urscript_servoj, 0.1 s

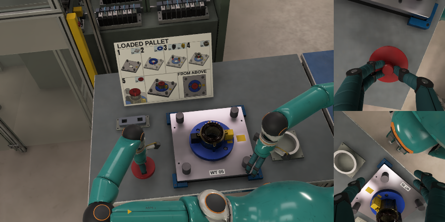R joints 126 35 -58 123 114 -98 -15, 266 23 176, -1 0 -100, -70 71 1, 108, tips 0 -63 145, 12 62 147, -12 61 147. L joints 102 123 -83 124 -75 79 -146, 341 451 74, -1 -1 -100, -98 -19 1, 15, tips 0 16 144, 12 -17 145, -12 -16 145. Torso joints 405. Base. Camera -207 332 1233, 56 0 -83, -9 -99 -6
servoj([2.1959, 0.6048, -1.0125, 2.1388, 1.9896, -1.7073, -0.2621]) # right
rq_move(37) # right
set_thumb([0.000, -0.063, 0.145]) # right
set_index([0.012, 0.062, 0.147]) # right
set_middle([-0.012, 0.061, 0.147]) # right
servoj([1.7849, 2.1393, -1.4572, 2.1592, -1.3004, 1.3810, -2.5508]) # left
rq_move(224) # left
set_thumb([0.000, 0.016, 0.144]) # left
set_index([0.012, -0.017, 0.145]) # left
set_middle([-0.012, -0.016, 0.145]) # left
set_torso([0.405])
set_base([0.000, 0.000, 0.0000])

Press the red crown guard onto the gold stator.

rq_move(38) # right
set_middle([-0.012, 0.062, 0.147]) # right
servoj([1.8059, 2.1471, -1.4053, 2.1426, -1.2629, 1.4498, -2.5564]) # left
rq_move(253) # left
set_thumb([0.000, -0.007, 0.133]) # left
set_index([0.012, 0.002, 0.138]) # left
set_middle([-0.012, 0.002, 0.138]) # left
